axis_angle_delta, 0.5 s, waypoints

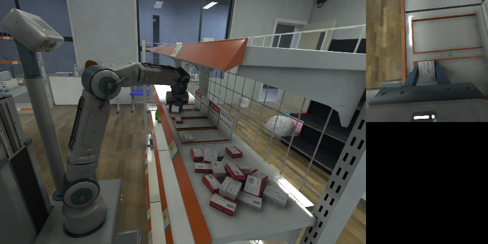R 461 342 973, 0 49 -87, 100 0 0, 44. Base. Camera 291 -560 1280, 22 90 -38, 98 -21 5

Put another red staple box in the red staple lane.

position: 0.2 -0.7 1.7; rotation: -0.39 -0.89 -0.25 1.8
base: 0.0 0.0 0.0
